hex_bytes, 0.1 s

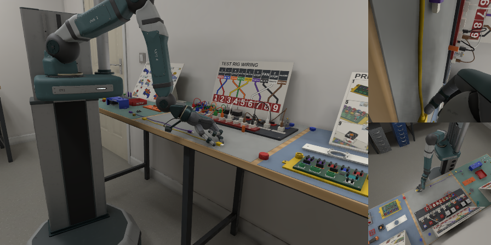R 127 287 763, 51 57 -64, 79 -1 62, 13, tips 14 27 124, 15 67 125, 7 44 74. Base. Camera 297, 1 27 96, 100 -3 0

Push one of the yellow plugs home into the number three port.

800800800800800800EE6800800800800800800800800800800800800
